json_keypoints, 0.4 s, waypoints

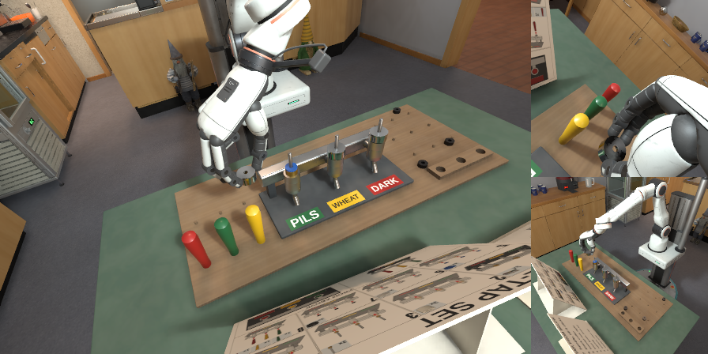R 630 -209 166, -1 0 -100, 23 -97 0, 31, tips 21 40 177, 33 93 178, 9 92 178, -14 61 80, -31 59 73. Base. Camera 1019 -261 518, -69 16 -70, 36 92 -14
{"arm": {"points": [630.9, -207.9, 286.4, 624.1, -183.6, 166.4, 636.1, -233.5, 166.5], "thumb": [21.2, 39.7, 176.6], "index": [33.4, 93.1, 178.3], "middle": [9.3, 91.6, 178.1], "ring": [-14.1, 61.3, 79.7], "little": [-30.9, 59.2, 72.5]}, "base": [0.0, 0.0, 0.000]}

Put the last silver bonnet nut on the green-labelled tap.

{"arm": {"points": [633.6, -187.2, 315.9, 622.2, -173.1, 195.9, 645.0, -201.1, 195.9], "thumb": [22.1, 52.0, 173.7], "index": [32.9, 87.0, 176.8], "middle": [9.1, 85.6, 175.9], "ring": [-14.3, 61.7, 79.4], "little": [-30.3, 59.1, 72.6]}}
